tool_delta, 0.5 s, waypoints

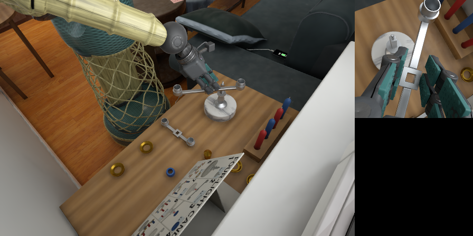R 74 537 547, 51 86 3, 7 -1 -100, 29. Base. Camera 752, -7 80 60, 100 9 0

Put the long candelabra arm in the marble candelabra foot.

R558452508527501456491 B500500500
